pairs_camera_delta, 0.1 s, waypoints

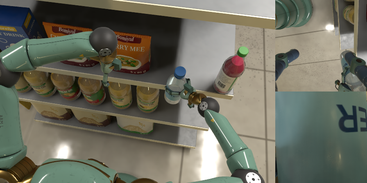R 131 -32 953, -53 -48 69, -80 55 -23, 53, tips 0 -31 96, 0 33 97. L -77 -45 782, 2 43 90, 39 -84 38, 46, tips 0 30 97, 0 -27 97. Camera 1972, -3 -43 -90

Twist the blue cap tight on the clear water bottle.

R: position x=-58 y=+62 z=+39 rotation rx=-0.6 ry=-7.8 rz=-16.2 grip=-15 thumb thumb_x=+0 thumb_y=+33 thumb_z=-10 index index_x=+0 index_y=-49 index_z=-26 | L: position x=+52 y=+25 z=+53 rotation rx=-0.9 ry=-20.5 rz=-43.6 grip=-1 thumb thumb_x=+0 thumb_y=-1 thumb_z=+0 index index_x=+0 index_y=-1 index_z=+0
